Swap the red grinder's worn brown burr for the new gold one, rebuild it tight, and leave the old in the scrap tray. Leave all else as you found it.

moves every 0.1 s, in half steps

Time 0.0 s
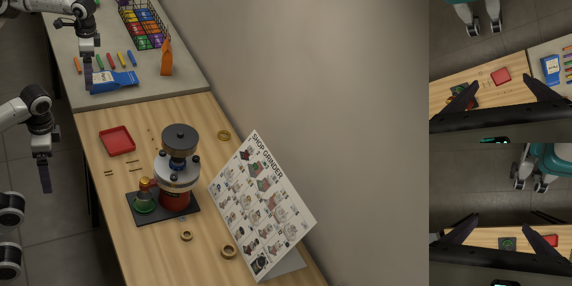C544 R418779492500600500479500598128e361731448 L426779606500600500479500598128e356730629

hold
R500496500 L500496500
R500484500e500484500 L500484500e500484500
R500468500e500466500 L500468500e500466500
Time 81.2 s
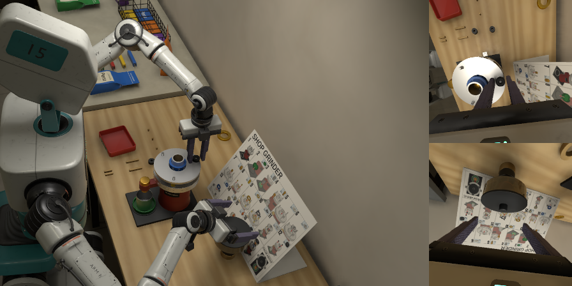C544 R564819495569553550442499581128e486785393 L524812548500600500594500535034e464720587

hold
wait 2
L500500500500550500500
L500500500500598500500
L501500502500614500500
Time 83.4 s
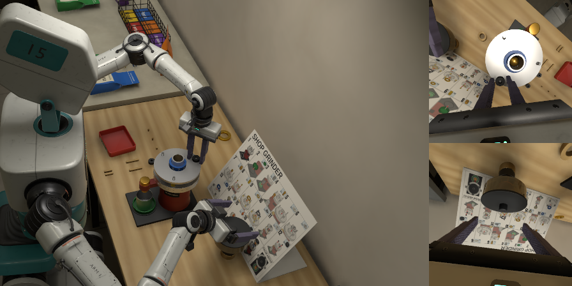C544 R564819495569553550442499581128e486785393 L524812549500600500409500541034e468740599

L500500500500614500500
L498500501501598502500
L500500500500576500466
L502500499500542500500
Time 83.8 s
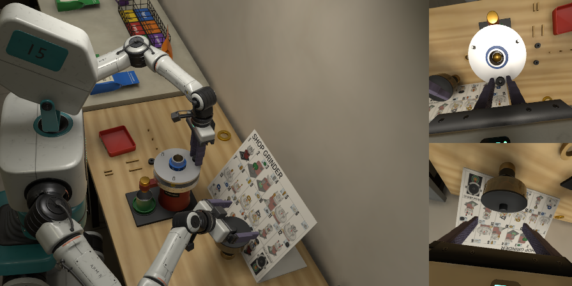C544 R564819495569553550442499581128e486785393 L524812549500600500463500593034e469743600

L500500500
L500500500500502500500
hold
hold
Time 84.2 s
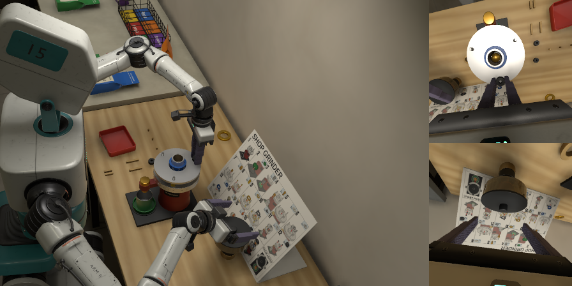C544 R564819495569553550442499581128e486785393 L524812548500600500466500594024e469744600

L500500500500490500500
L500500500500450500500
L500500500500408500500e496484497
L500500500500388500500
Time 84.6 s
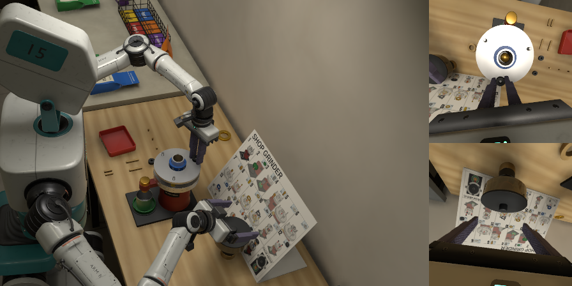C544 R564819495569553550442499581128e486785393 L524812548500600500434500575024e469742600

L500500500500384500500
L500500500500384500500
L500500500500386500500e497482495
L500500500500384500500
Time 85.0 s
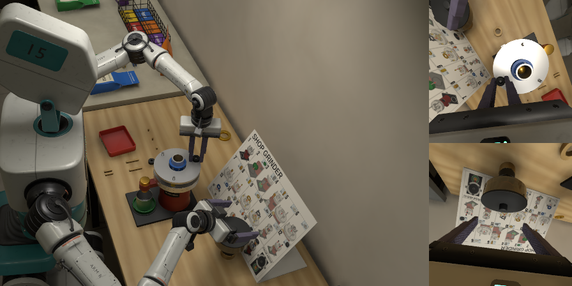C544 R564819495569553550442499581128e486785393 L524812548500600500401500486024e468739599

L500500500500384500500
L500500500500384500500
L500500500500384500500e497478490
L500500500500384500500
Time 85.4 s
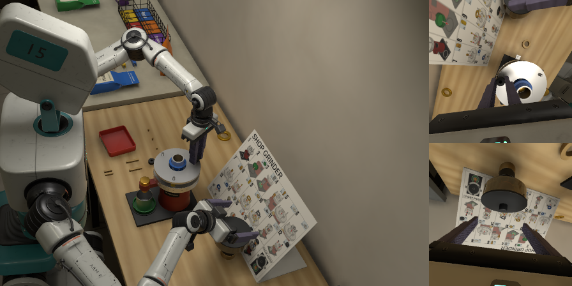C544 R564819495569553550442499581128e486785393 L524812548500600500439500421024e468735597

L500500500500384500500
L501500502500384500500
L501500502500386500500
L501500502500386500500e496476487
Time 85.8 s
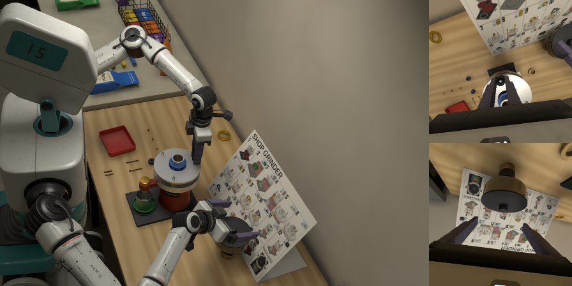C544 R564819495569553550442499581128e486785393 L524811548500600500533500406024e467731596

L501500502500384500500
L501500502500384500500
L501500502500384500500
L501500502500384500500
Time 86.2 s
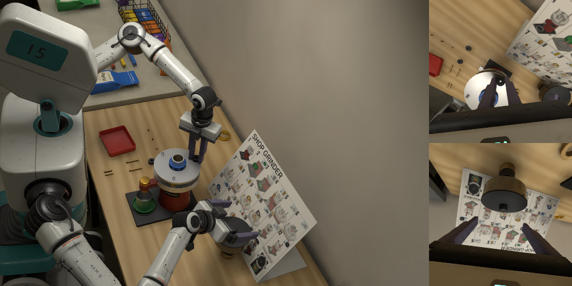C544 R564819495569553550442499581128e486785393 L524811548500600500594500466024e466726593

L501500502500386500500e493474481
L501500502500402500500
L501500502500424500510
L501500502500456500500
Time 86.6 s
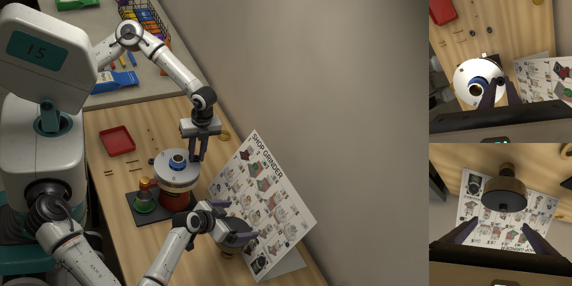C544 R563819495569553550442499581128e486785393 L524811548500600500595500531024e465722589

L501500502500484500500
hold
L500500500500500500500
hold
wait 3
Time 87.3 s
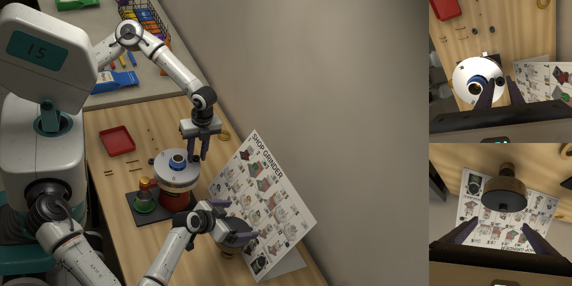C544 R564819495569553550442499581128e486785393 L524811549500600500594500535034e465721589

L498500501500550500500
L498500501500598500500
L500500500500614500500
L500500500500616500500
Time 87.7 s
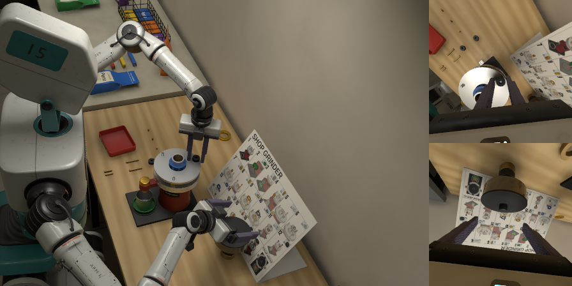C544 R564819495569553550442499581128e486785393 L524811549500600500597500477034e465725592

L502500499500616500500
L500502500500616500500e503518512
L500502500500616500500
L500500500500616500500
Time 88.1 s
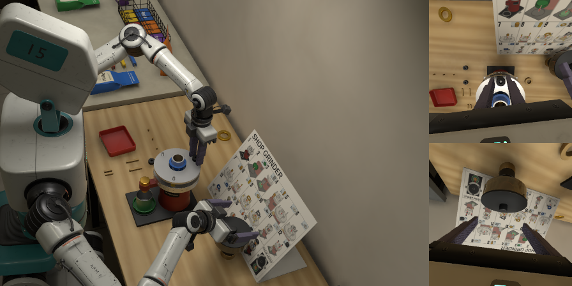C544 R564819495569553550442499581128e486785393 L524812549500600500553500415034e467730595

L500500500500616500500
L500500500500616500500
L500500500500616500500e502514508
L500500500500616500500
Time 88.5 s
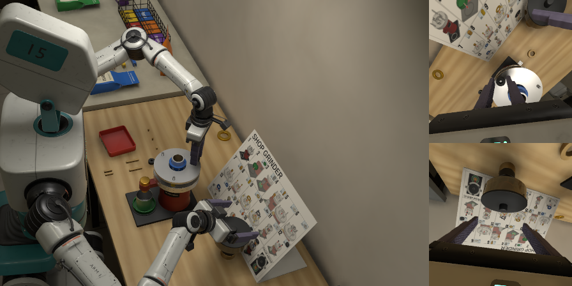C544 R564819495569553550442499581128e486785393 L524811549500600500468500405034e467734597

L500500500500616500500
L500500500500616500500
L500500500500616500500
L500500500500616500500e504512503
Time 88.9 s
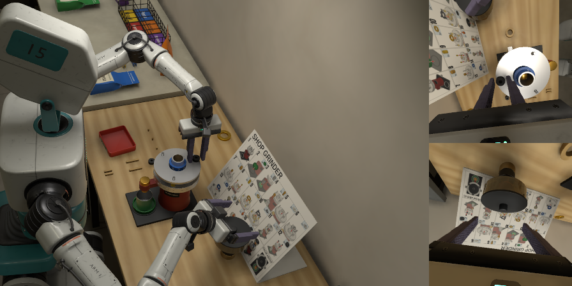C544 R564819495569553550442499581128e486785393 L524811549501600500403501476034e468738599

L500500500501614502500
L499500498501614502500
L499502498500616500500
L501500502500614500500
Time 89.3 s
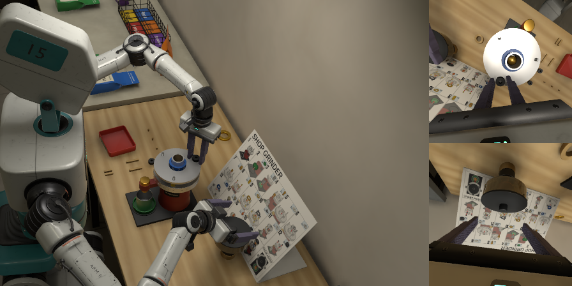C544 R564819495569553550442499581128e486785393 L524812548500600500420500560034e469742600

L500500500500598500500e501506502
L500500500500576500466
L500498500500542500500
L500500500
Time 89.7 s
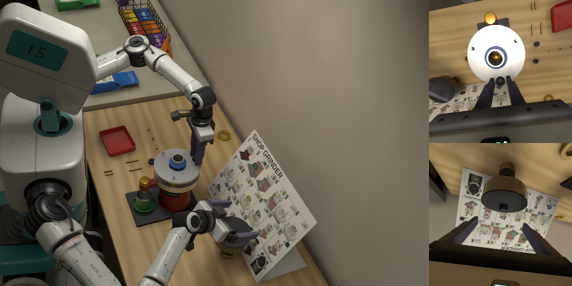C544 R564819495569553550442499581128e486785393 L524811549500600500463500593034e469743600

hold
L500500500500500500500
L500500500
hold
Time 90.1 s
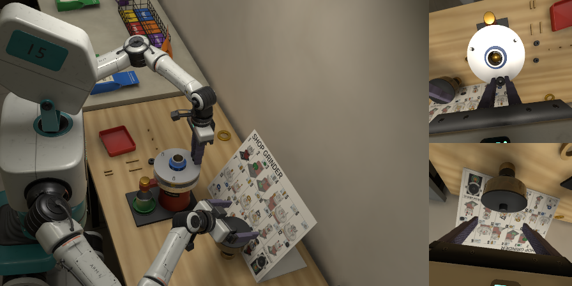C544 R564819495569553550442499581128e486785393 L524811548500600500465500594025e469743600

hold
L500500500501492502500
L500500500501452502500
L500500500500408500500
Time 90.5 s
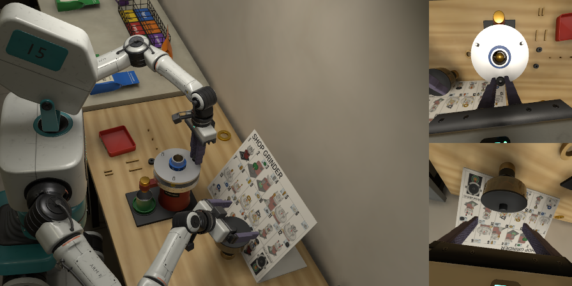C544 R563819495569553550442499581128e486785393 L524811548500600500451500587024e469743600

L500500500500388500500
L500500500500384500500e497482495
L500500500500384500500
L500500500500384500500
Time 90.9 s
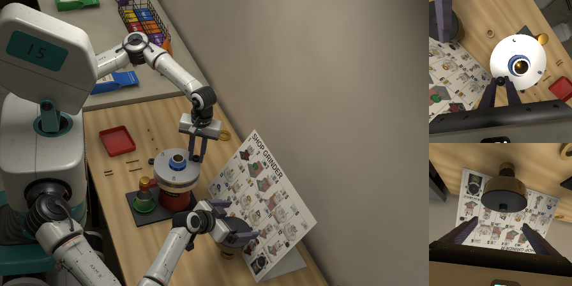C544 R563819495569553550442499581128e486785393 L524811548500600500400500508024e468740599

L500500500500384500500
L500500500500384500500e497480493
L500500500500384500500
L500500500500384500500
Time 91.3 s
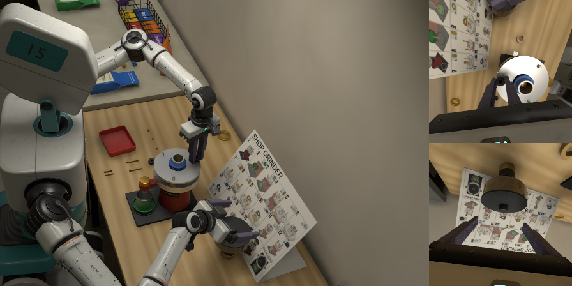C544 R563819495569553550442499581128e486785393 L524811548500600500431500428024e468736598

L500500500500386500500
L500500500500386500500
L501500502500384500500e495476489
L501500502500384500500
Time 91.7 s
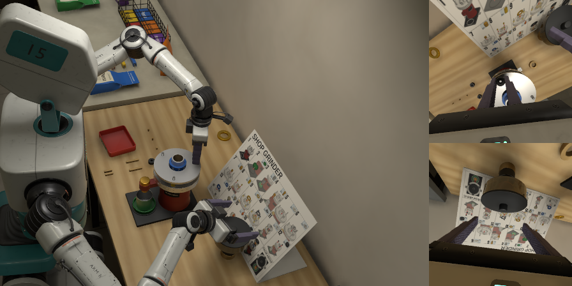C544 R563819495569553550442499581128e486785393 L524811548500600500512500401024e467732596

L501500502500384500500
L501500502500384500500
L501500502500384500500
L501500502500384500500e495474485
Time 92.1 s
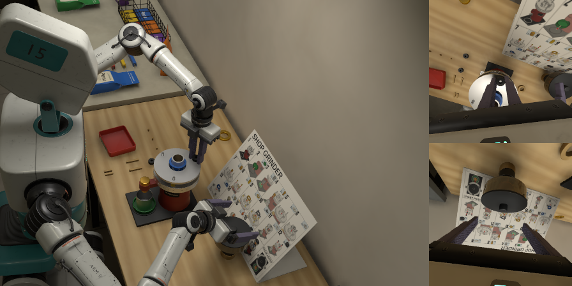C544 R564819495569553550442499581128e486785393 L524811548500600500584500446024e466728594

L501500502500384500500
L501500502500388500500
L501500502500404500500
L501500502500424500510
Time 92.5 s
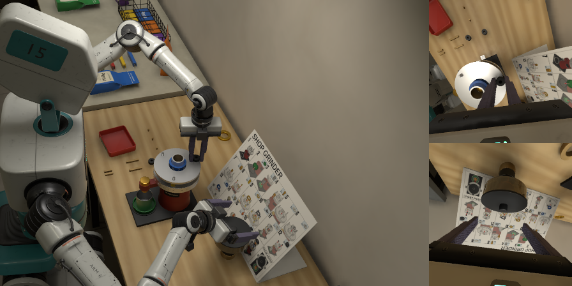C544 R564819495569553550442499581128e486785393 L524811548500600500599500514024e465723590

L501500502500454500500
L501500502500482500500
hold
hold
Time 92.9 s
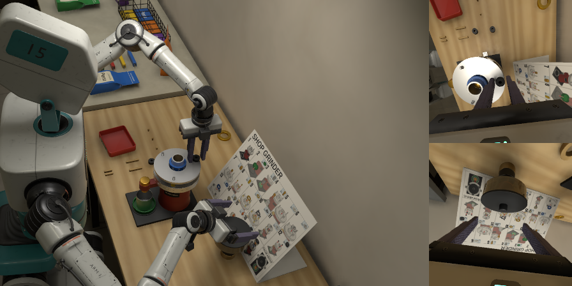C544 R564819495569553550442499581128e486785393 L524811549500600500594500535034e465722589

hold
L499500498
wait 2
L500500500500550500500
L500500500500598500500
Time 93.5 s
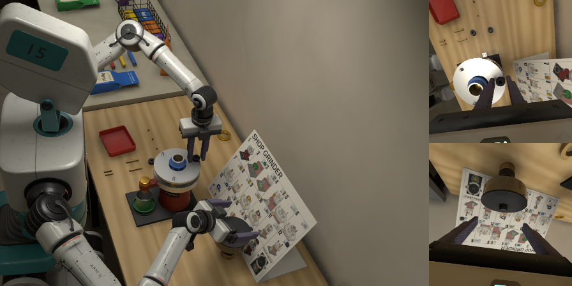C544 R564819495569553550442499581128e486785393 L524811549500600500595500530034e465723590

L500500500500614500500
L500500500500616500500e502518514
L500500500500616500500
L500500500500616500500
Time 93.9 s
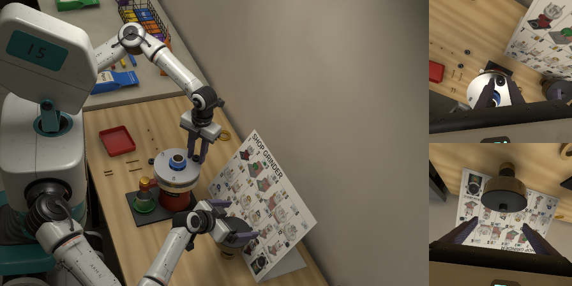C544 R563819495569553550442499581128e486785393 L524811548500600500578500437034e466727593

L500502500500616500500
L500500500500616500500
L500500500500616500500
L500500500500616500500e503518510
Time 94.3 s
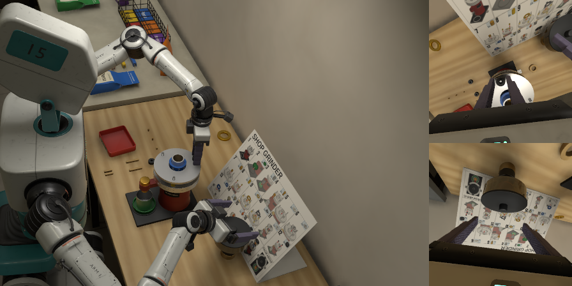C544 R564819495569553550442499581128e486785393 L524811549500600500512500401034e467733596

L500500500500616500500
L500500500500616500500
L500502500498616501500e501512506
L498502501498616501500
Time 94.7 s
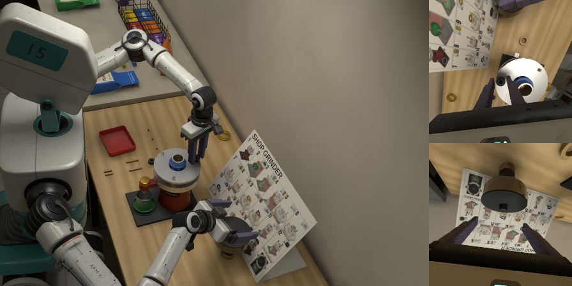C544 R564819495569553550442499581128e486785393 L524811548500600500423500437034e468736598

L500500500500616500500
L500500500500616500500
L500500500500616500500
L500500500500616500500
